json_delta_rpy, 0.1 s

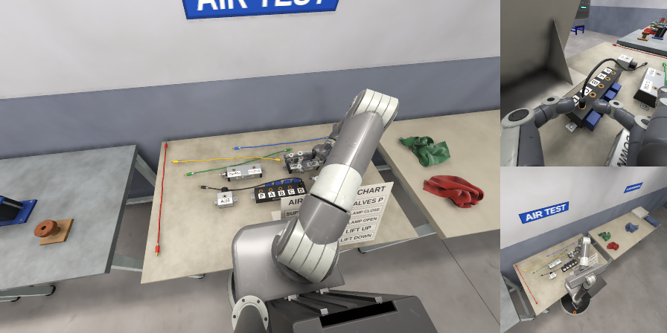R 387 -184 111, -55 74 -38, 80 60 0, 27, tips 0 -26 158, 30 124 157, 0 24 160, -30 122 159. Base. Camera 9 145 849, 54 -9 -84, -16 -99 0

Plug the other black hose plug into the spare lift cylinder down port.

{"arm": {"position": {"x": 5.6, "y": 3.5, "z": 12.0}, "rotation": {"roll": -0.6, "pitch": -0.5, "yaw": 1.2}}}
